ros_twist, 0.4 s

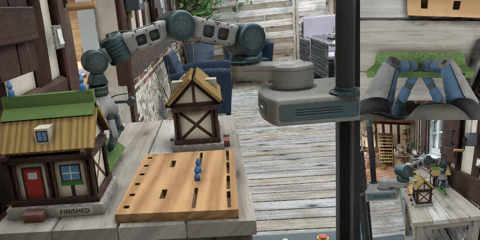R 673 181 72, 1 0 -100, 72 69 1, 22, tips 0 -20 156, 20 0 157, 0 21 156, -21 0 157. Base. Camera 337 1417 460, 8 -96 -25, -99 -5 -10

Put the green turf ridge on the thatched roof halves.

twist: {linear: {x: -0.058, y: -0.012, z: 0.119}, angular: {x: 0.00, y: 0.00, z: 0.00}}
gripper: {position: 0.008}
thumb: {thumb_x: 0.000, thumb_y: 0.000, thumb_z: 0.000}
index: {index_x: 0.000, index_y: 0.000, index_z: 0.000}
middle: {middle_x: 0.000, middle_y: 0.000, middle_z: 0.000}
ring: {ring_x: 0.000, ring_y: 0.000, ring_z: 0.000}
cmd_vel: {linear: {x: 0.000, y: 0.000}, angular: {z: 0.000}}
